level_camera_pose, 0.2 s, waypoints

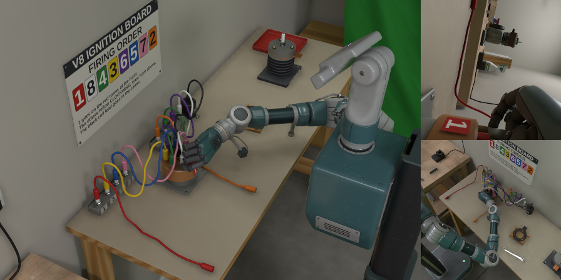R -86 1116 1230, -92 39 -9, -1 -23 -97, 0, tips 10 37 104, 20 59 108, 7 45 63, -10 44 56, -22 42 50. Base. Camera 1209, 0 64 77, 100 0 0
R479779557408539491499477403000t500500500i500500500m500500500r500500500l500500500 B500500500

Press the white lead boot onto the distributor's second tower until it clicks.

R479781558408540493500484401000t510514493i502482490r500499500
